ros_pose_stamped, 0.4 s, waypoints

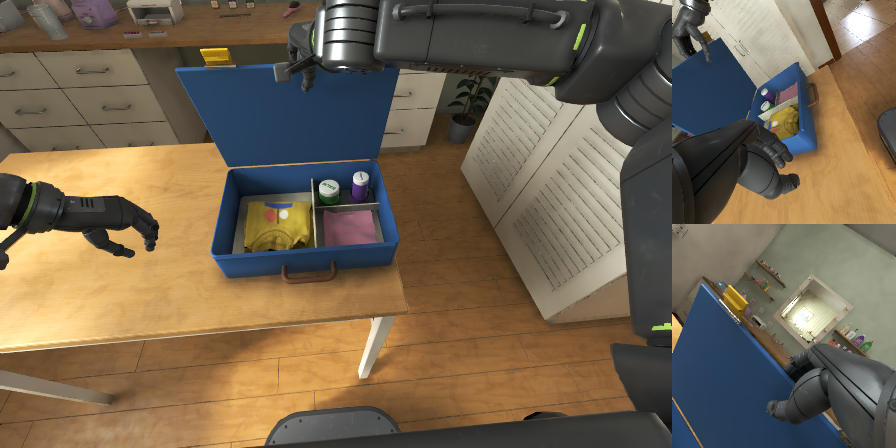R 615 15 328, 44 15 -88, 84 29 47, 22, tips 12 22 105, 18 56 105, 4 57 106, -11 57 102, -23 58 91. L 402 295 162, 0 0 -100, -48 88 0, 16, tips 13 -25 104, 18 -53 105, 4 -54 105, -10 -54 102, -23 -56 92. Base. Camera 129 -4 543, 62 -5 -79, -8 -100 0
right_pose: {position: {x: 0.6145, y: 0.0152, z: 0.3278}, orientation: {x: 0.564, y: 0.790, z: 0.196, w: 0.141}}
right_gripper: {position: 0.0219}
right_thumb: {thumb_x: 0.0124, thumb_y: 0.0219, thumb_z: 0.1049}
right_index: {index_x: 0.0176, index_y: 0.0559, index_z: 0.1050}
right_middle: {middle_x: 0.0035, middle_y: 0.0569, middle_z: 0.1056}
right_ring: {ring_x: -0.0106, ring_y: 0.0570, ring_z: 0.1023}
right_little: {little_x: -0.0230, little_y: 0.0585, little_z: 0.0914}
left_pose: {position: {x: 0.4024, y: 0.2953, z: 0.1621}, orientation: {x: 0.249, y: -0.968, z: -0.001, w: 0.001}}
left_gripper: {position: 0.0156}
left_thumb: {thumb_x: 0.0125, thumb_y: -0.0253, thumb_z: 0.1044}
left_index: {index_x: 0.0177, index_y: -0.0534, index_z: 0.1052}
left_middle: {middle_x: 0.0035, middle_y: -0.0535, middle_z: 0.1051}
left_ring: {ring_x: -0.0105, ring_y: -0.0539, ring_z: 0.1021}
left_little: {little_x: -0.0234, little_y: -0.0555, little_z: 0.0918}
base: {forward: 0.0000, left: 0.0000, turn_left: 0.000}

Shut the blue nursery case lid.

right_pose: {position: {x: 0.5749, y: 0.0147, z: 0.3139}, orientation: {x: 0.549, y: 0.791, z: 0.222, w: 0.154}}
right_gripper: {position: 0.0214}
right_thumb: {thumb_x: 0.0126, thumb_y: 0.0219, thumb_z: 0.1050}
right_index: {index_x: 0.0176, index_y: 0.0569, index_z: 0.1050}
right_middle: {middle_x: 0.0035, middle_y: 0.0571, middle_z: 0.1057}
right_ring: {ring_x: -0.0106, ring_y: 0.0571, ring_z: 0.1022}
right_little: {little_x: -0.0231, little_y: 0.0586, little_z: 0.0914}
left_pose: {position: {x: 0.4021, y: 0.2956, z: 0.1617}, orientation: {x: 0.246, y: -0.969, z: -0.001, w: -0.002}}
left_gripper: {position: 0.0145}
left_thumb: {thumb_x: 0.0127, thumb_y: -0.0252, thumb_z: 0.1044}
left_index: {index_x: 0.0174, index_y: -0.0533, index_z: 0.1052}
left_middle: {middle_x: 0.0035, middle_y: -0.0541, middle_z: 0.1051}
left_ring: {ring_x: -0.0105, ring_y: -0.0543, ring_z: 0.1022}
left_little: {little_x: -0.0233, little_y: -0.0571, little_z: 0.0918}
base: {forward: 0.0001, left: -0.0001, turn_left: 0.000}
